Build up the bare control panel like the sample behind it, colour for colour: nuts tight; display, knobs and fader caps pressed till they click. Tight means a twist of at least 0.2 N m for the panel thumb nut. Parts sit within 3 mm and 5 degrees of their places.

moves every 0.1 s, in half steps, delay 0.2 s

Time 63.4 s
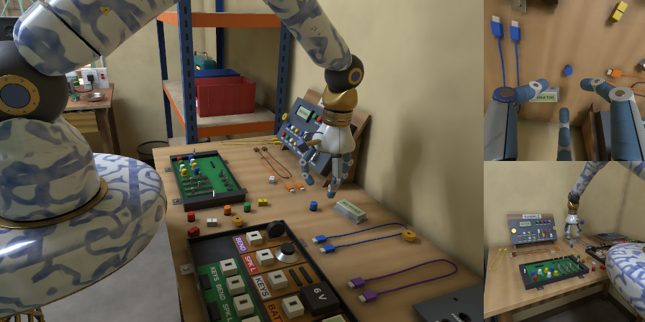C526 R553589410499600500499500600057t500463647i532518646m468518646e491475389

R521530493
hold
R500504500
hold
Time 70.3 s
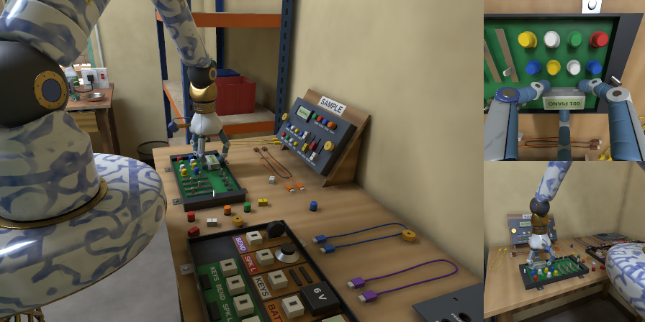C526 R477598460503600501520499598052t500466647i529517646m471517647e449469419

R500480500
R498464501500506500500e482480488
R490464502499538498500e462482497
R481470506498570496500e446492507
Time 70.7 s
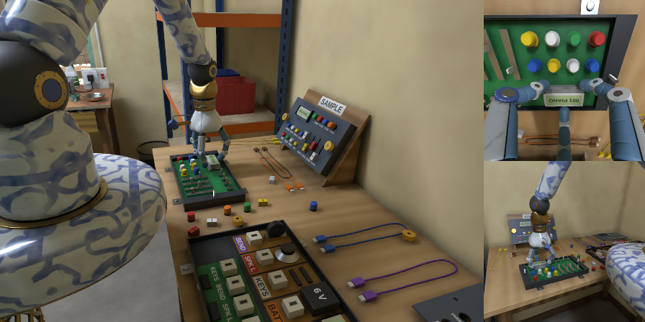C526 R477595460503600501521499598052t500466646i530517646m470517647e449468419

R475478509498586495500e438500513
R472486510498590495500e435508516
R469492509499592494500
R471494509499584494500
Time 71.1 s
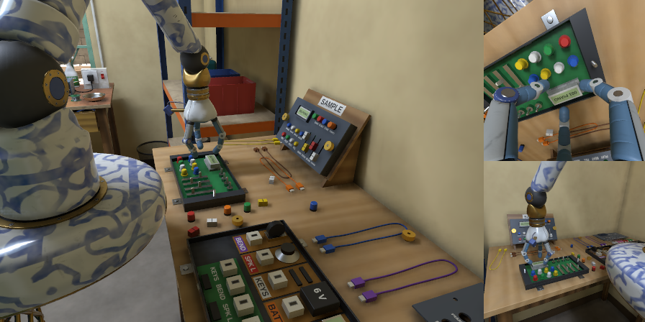C526 R473589461506600497567498574052t500466646i530517646m470517647e438466419

R483496506500552496500
R495500502499518498500
hold
R500500500
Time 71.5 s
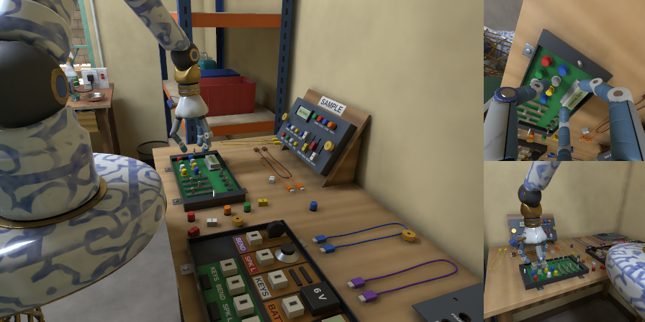C526 R468588463507600494594495533052t500466646i530517646m470517647e427468422

hold
Rt500488502i510506502m490506502
Rt500463501i532519501m468519501
Rt500441491i553530491m447531491
Rt500443481i554531480m446531480
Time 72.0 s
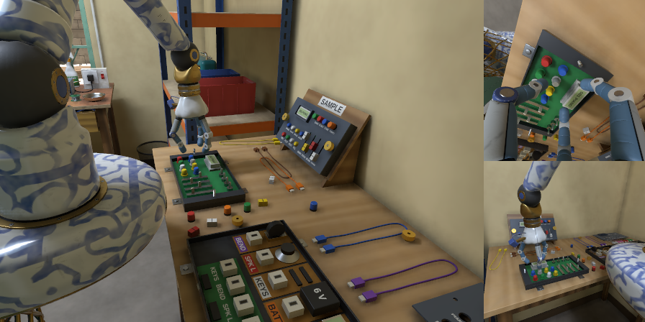C526 R468588463507600493594495533065t500459648i535520648m465520648e427469422

Rt500461480i537521480m463521480
Rt500482488
Rt500490492
Rt500493493
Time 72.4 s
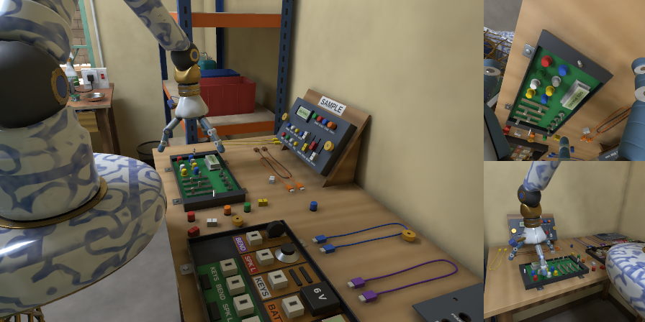C526 R468588463507600493594495533142t500399634i592553632m407553632e427468422

Rt500499498m500500499
R501498497t500503502i497499502m503499502
R512490488t500509507i492495505m508495505
R527482473t500512510i489494508m511494508
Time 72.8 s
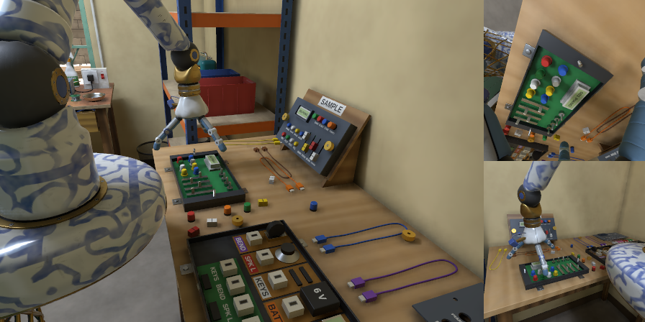C526 R468588463507600493594495533142t500391627i595555629m405555629e427468422

R553486443t500511509i490494508m510494507
R576494420t500512509i490494508m509495507
R590498407t500507505i494496505
R595500403t500505503i494496504m505497503
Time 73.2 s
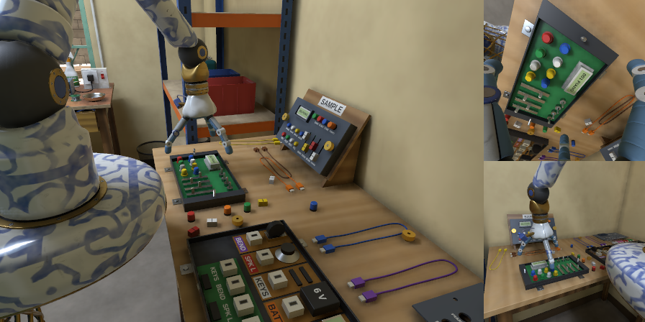C526 R476585454507600494594495534142t500404638i584549637m416549637e431465419

R594500401t500504502i496498503m505497504
R594500401t500501500i496498502m504498502
R594498401499500498500t500504502i492495504m508496504e561494470
R594498401t500498499i499500500m501500500
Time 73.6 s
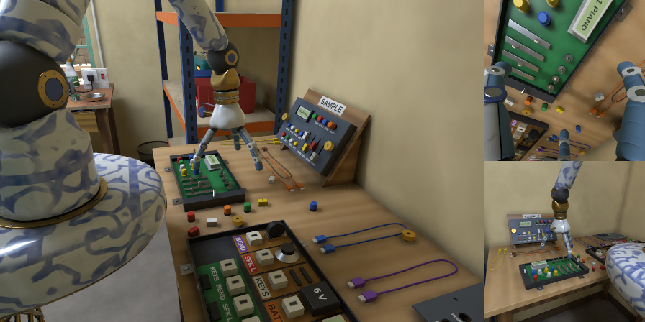C526 R497585433507600494594496534142t500411642i577544642m422545642e445461412

R594500401t500502501i495498502m504498502
R596500400t500501501i502501499m498501500
R594500401t500501501i503501499m498501500
R592498402
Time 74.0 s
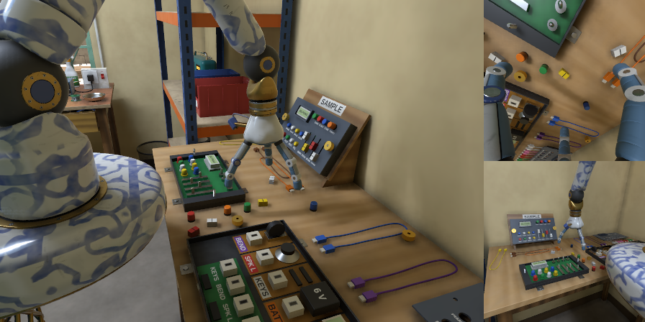C526 R517585411507600494594496534142t500412643i573542644m427543644e460460404

R594498401499502498500
R594500401
R594500401e561530460
R592500402e560534458
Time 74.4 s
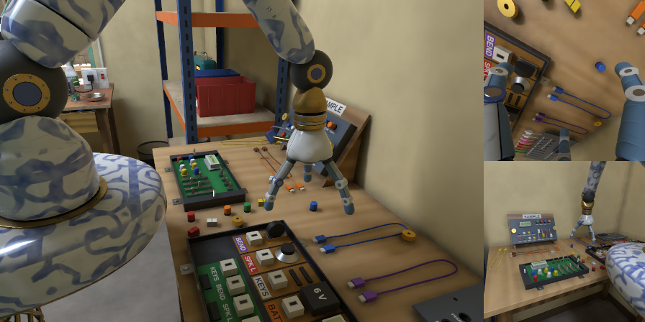C526 R537585389507600494594496533142t500412644i576543643m424544644e476463394

R593500404
R594498401
R594498401
R592500402
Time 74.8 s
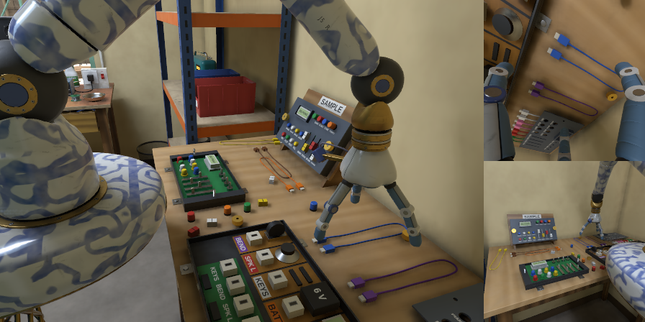C526 R558585368506600494594496533142t500412644i576543643m424544644e490470383

R592500402
R592502402
R586514409
R575526423
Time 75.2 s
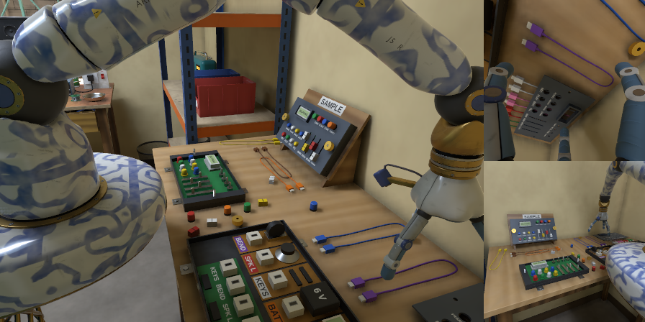C526 R578585346506600494594496533142t500412644i576543643m424544644e503484369

R545540454
R518546486
R505530502
hold
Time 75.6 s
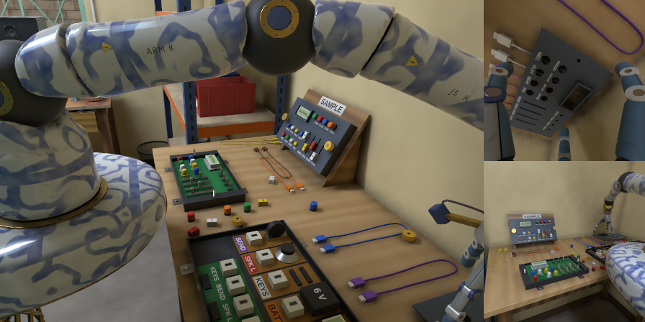C526 R591592332506600494594496533142t500412644i576543643m424544644e511505354

hold
hold
hold
hold
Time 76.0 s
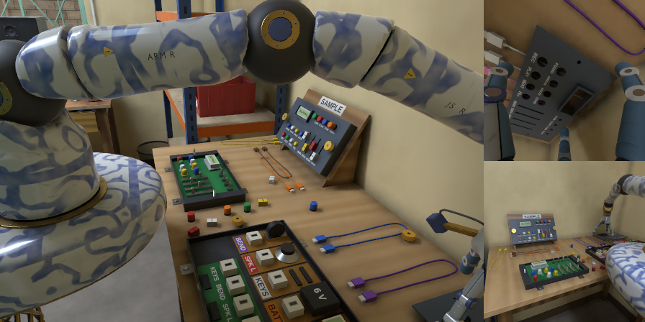C526 R591595332507600494594495533142t500412644i576543643m424544644e512507354

R496512500
R494526501
R494532501501500502500
R496530502t500505502i498499501m504497502
R500518500t500510503i493496503m509495503
